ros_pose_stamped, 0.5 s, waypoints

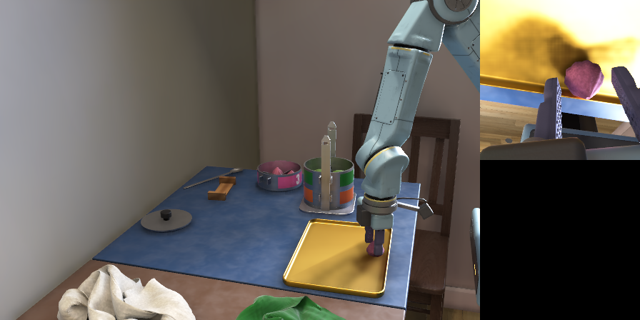R 379 182 31, 0 0 -100, 45 -89 0, 45. Camera 290 1201 566, 34 -89 -32, -94 -34 -4
pose: {position: {x: 0.3789, y: 0.1816, z: 0.0309}, orientation: {x: 0.973, y: 0.229, z: 0.002, w: 0.001}}
gripper: {position: 0.0447}

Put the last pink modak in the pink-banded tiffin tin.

pose: {position: {x: 0.3803, y: 0.1773, z: 0.0211}, orientation: {x: 0.973, y: 0.229, z: 0.001, w: 0.000}}
